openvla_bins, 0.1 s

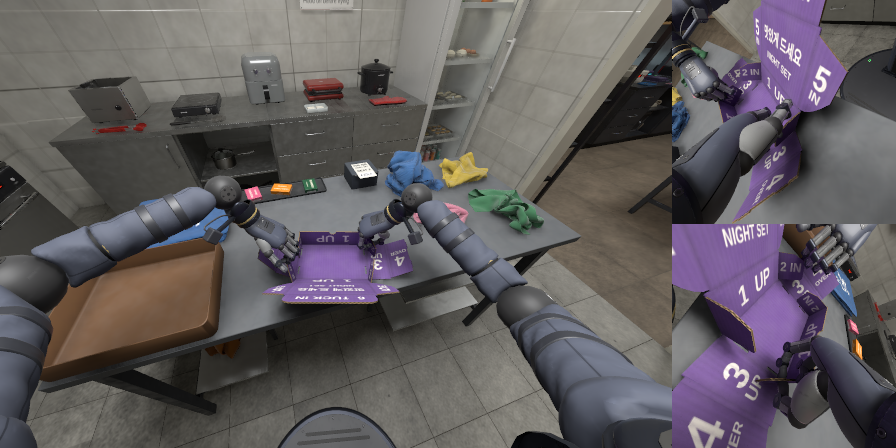R 109 66 712, 6 58 81, -100 5 4, 0, tips 18 37 106, 24 50 107, 7 45 63, -10 42 56, -22 41 51. L -178 97 618, -18 69 70, -98 -19 -6, 0, tips 64 -96 79, 23 -81 105, 5 -84 111, -13 -79 106, -31 -69 91. Base. Camera 1418, 0 -72 -70

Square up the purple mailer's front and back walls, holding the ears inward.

128 128 128 128 128 128 0 128 128 128 128 128 128 128 128 128 128 128 128 128 128 128 128 128 128 128 128 128 0 128 128 128 128 128 128 128 128 128 128 128 128 128 128 128 128 128 128
